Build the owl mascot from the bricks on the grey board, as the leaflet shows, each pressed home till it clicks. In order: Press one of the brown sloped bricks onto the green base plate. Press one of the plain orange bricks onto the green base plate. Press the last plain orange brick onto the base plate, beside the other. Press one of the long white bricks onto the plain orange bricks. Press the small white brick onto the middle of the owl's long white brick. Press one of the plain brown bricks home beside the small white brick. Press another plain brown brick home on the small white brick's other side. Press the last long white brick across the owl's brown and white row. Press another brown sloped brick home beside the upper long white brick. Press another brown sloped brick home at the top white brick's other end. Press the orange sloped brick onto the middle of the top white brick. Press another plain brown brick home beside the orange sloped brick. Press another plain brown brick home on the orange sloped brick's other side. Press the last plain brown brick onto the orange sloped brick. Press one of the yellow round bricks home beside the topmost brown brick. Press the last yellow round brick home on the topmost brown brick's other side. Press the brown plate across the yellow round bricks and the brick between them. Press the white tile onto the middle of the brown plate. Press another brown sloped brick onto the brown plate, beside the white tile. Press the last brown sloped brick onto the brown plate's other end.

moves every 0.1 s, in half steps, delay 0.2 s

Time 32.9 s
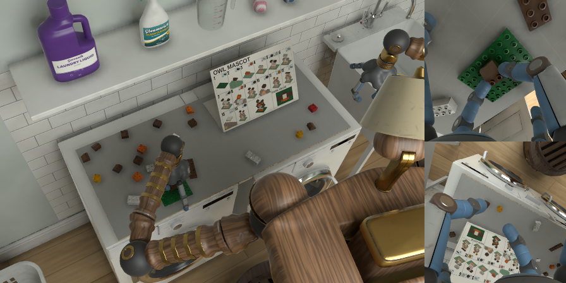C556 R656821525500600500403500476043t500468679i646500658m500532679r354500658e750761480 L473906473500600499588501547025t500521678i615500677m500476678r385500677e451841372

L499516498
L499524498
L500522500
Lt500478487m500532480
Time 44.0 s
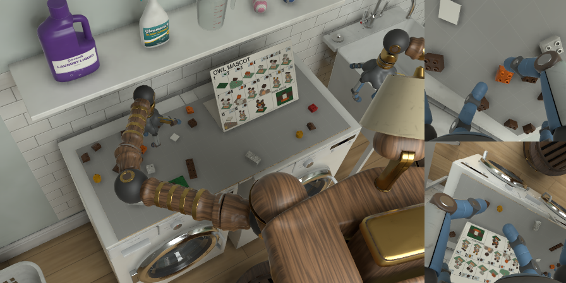C556 R656821525500600500403500476043t500468679i646500658m500532679r354500658e750761480 L444897522500600500568500426044t500532678i645500658m500468679r355500658e446813419

L484520497501466502500e504512501
L495512497501484502500
hold
hold
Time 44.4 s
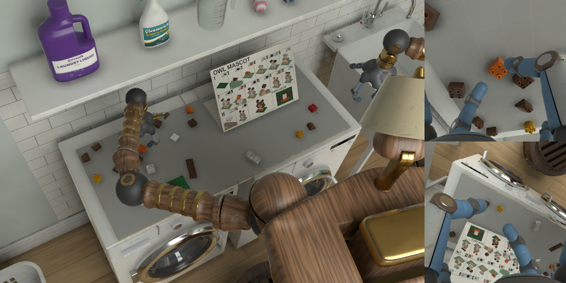C556 R656821525500600500403500476043t500468679i646500658m500532679r354500658e750761480 L438901522500600500589500454044t500532678i645500658m500468679r355500658e446815419

L499520498500504500500
L499538498500506500500t500498500m500503500
L502538499t500496500m500505500
L500524500
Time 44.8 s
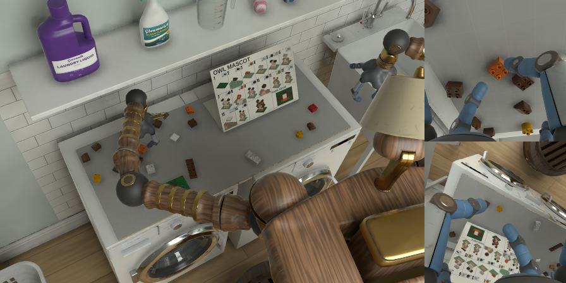C556 R656821525500600500403500476043t500468679i646500658m500532679r354500658e750761480 L438904522500600500588499453044t500532678i645500658m500468679r355500658e447818419

L501514497t500496500m500505500
Lt500496500m500505500
L501502497t500496500m500505500
Lt500496500m500505500
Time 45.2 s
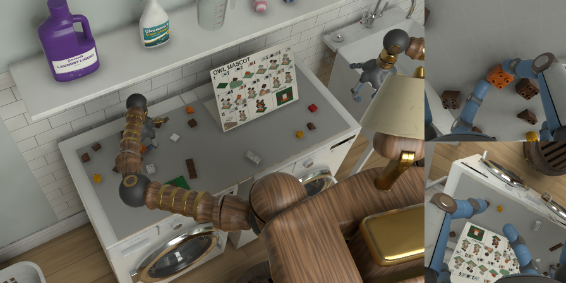C556 R656821525500600500403500476043t500468679i646500658m500532679r354500658e750761480 L438908522500600500588500452034t500527678i645500658m500474679r355500658e448819420

Lt500501500m500501499
Lt500492496i499500501m500513493r503500502
Lt500483491i495500504m500525485r507500506
L501496497t500476486i491500507m500532479r508500506
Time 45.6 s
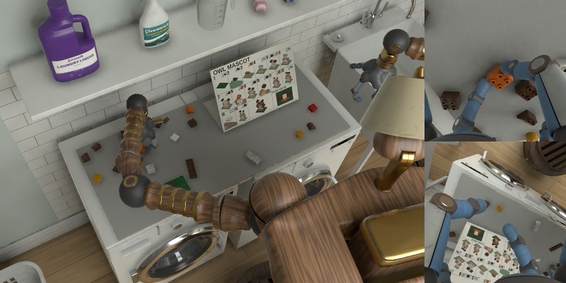C556 R656821525500600500403500476043t500468679i646500658m500532679r354500658e750761480 L438908522500600500588500452029t500525679i645500658m500476679r355500658e448819420

L501472497i491500507r508500506
L504448494500502500500i492500506r508500506e488470496
L522436472500508500500i492500506m499531480r508500505e479466469
L545436447500514500500i492500505r508500505e475472443
